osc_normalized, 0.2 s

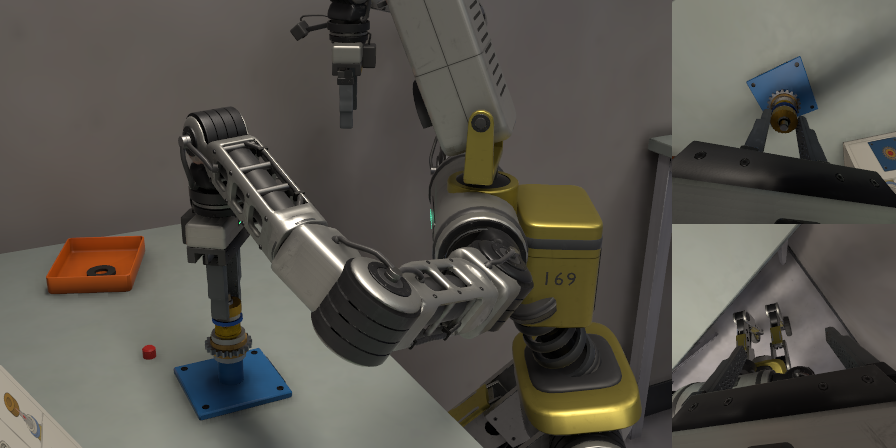R 250 -220 230, 0 0 -100, 0 -100 0, 110. L 370 275 121, 0 0 -100, 14 99 0, 35. Base. Camera 159 1212 607, 7 -92 -38, -100 -8 -1

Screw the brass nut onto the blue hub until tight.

[0.000, 0.000, 0.000, 0.000, 0.000, 0.000, -1.00, 0.000, 0.000, 0.000, 0.000, 0.000, -0.228, 1.00, 0.000, 0.000, 0.000]
